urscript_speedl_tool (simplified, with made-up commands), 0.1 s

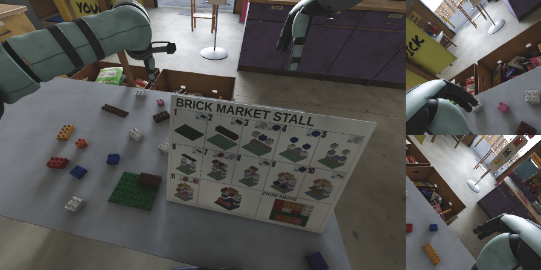R 170 149 332, 0 100 0, 11 0 99, 81, tips 13 -10 103, 18 89 104, 3 90 105. L -160 294 489, 0 100 0, 28 0 -96, 51, tips 13 -8 105, 18 -71 105, 4 -71 105. Base. Camera 1271, 1 77 64, 100 -2 0

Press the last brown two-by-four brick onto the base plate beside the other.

right: speedl(in_tool([0.000, 0.000, 0.000, 0.00, 0.00, 0.00]), a=5)
right: rq_move(0)
right: set_thumb([0.000, 0.000, 0.000])
right: set_index([0.000, 0.000, 0.000])
right: set_middle([0.000, 0.000, 0.000])
left: speedl(in_tool([0.001, -0.031, 0.194, -0.01, 0.00, -0.79]), a=5)
left: rq_move(93)
left: set_thumb([0.000, 0.000, 0.000])
left: set_index([0.000, 0.000, 0.000])
left: set_middle([0.000, 0.000, 0.000])
set_base([0.000, 0.000, 0.00])
